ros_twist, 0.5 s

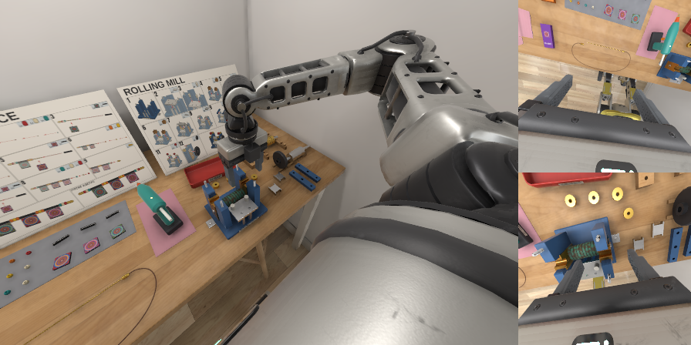R 374 -233 122, 0 0 -100, -1 -100 0, 80. L 342 207 351, 0 0 -100, 0 -100 0, 110. Base. Head -40 46. Camera 102 -52 464, 53 -45 -72, -64 -77 0

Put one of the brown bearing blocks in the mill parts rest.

right_twist: {linear: {x: 0.001, y: -0.001, z: -0.045}, angular: {x: 0.00, y: 0.00, z: 0.02}}
right_gripper: {position: 0.045}
left_twist: {linear: {x: 0.000, y: 0.000, z: 0.000}, angular: {x: 0.00, y: 0.00, z: 0.00}}
left_gripper: {position: 0.110}
cmd_vel: {linear: {x: 0.000, y: 0.000}, angular: {z: 0.000}}
head: {pan: 0.00, tilt: 0.00}
